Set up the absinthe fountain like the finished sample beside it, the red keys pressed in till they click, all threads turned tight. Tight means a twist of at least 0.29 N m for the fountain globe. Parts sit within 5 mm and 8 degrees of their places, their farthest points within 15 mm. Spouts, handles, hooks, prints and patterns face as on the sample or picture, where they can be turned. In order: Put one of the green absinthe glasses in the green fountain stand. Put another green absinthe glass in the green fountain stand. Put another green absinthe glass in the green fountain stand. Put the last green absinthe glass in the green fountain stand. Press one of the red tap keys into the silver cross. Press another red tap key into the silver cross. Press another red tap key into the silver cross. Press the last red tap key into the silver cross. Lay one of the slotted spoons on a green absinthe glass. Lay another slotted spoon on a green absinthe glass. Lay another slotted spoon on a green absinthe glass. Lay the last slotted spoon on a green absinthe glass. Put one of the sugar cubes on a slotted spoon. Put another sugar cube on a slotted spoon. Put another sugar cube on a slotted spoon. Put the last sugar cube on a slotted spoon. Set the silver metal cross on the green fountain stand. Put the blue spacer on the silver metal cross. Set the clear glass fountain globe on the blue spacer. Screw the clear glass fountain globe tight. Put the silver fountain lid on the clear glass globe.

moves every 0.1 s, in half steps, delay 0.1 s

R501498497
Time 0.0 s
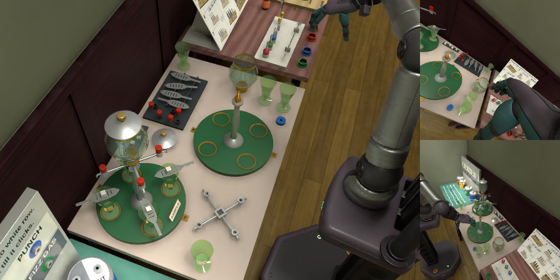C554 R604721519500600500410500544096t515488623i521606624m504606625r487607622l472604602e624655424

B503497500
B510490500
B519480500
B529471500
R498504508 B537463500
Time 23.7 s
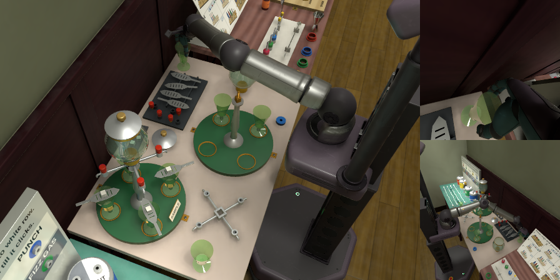C554 R478808594500600500460500592065t515507624i524587626m506588626r490540566l479539560e528726495

Rt500505500i500498500m500498499r500500499l500500499
Rt500510500i499496500m500496499r500500497l501500497
Rt501517499i499491500m500492499
Rr500500497
Rt501515498i500491499m500491499r500500497l501500497
Rm500491499
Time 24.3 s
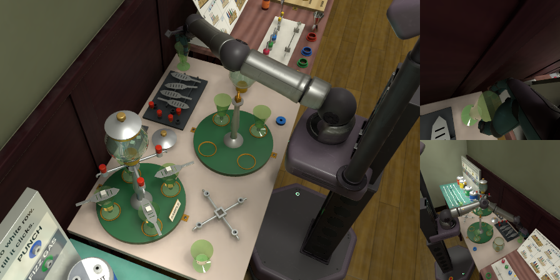C554 R478808594500600500460500592056t515513625i523583626m506584625r490540563l479539557e528726495

Rt500515498r500500497
Rr500500497l500500498
hold
hold
R506474494500496500500t501516498r500501498l500501498
R509448485500492500500
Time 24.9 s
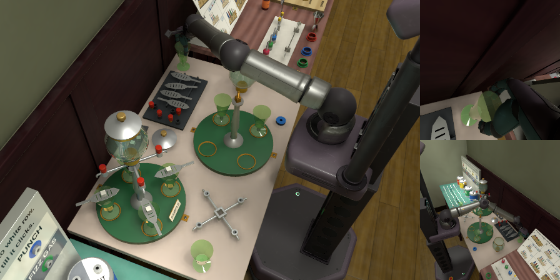C554 R478808594500600500460500592055t515513624i524582625m506583625r491539559l479539553e528726495

R519426455501480502500
R530420423500468500500r499501499l500501499
R538432390500460500500
R539448370500458500500e549350451
R536466357500462500500r500502500l500501500e556364454
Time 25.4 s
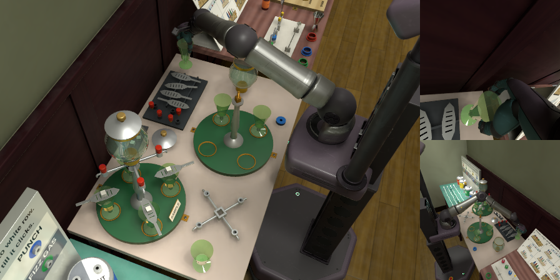C554 R482795583500600500445499584055t515513624i524582625m506583625r490541556l478541551e531707489

R531478352499466498500
R527488349499472498500
R524494349499476498500
R522498350499480498500
R522500350499482498500
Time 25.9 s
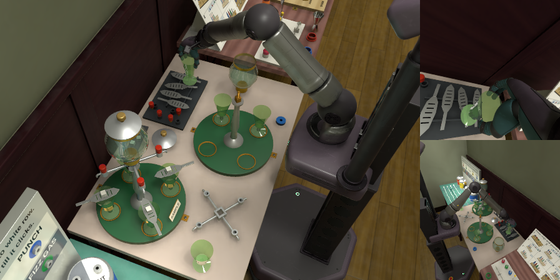C554 R487792557500600501430499572055t515513624i524582625m506583625r490543556l478542551e542683481

R522504350499486498500
R522506350498488501500
R525506350498490501500
R527504354500490500500
R531504352500492500500e548472506
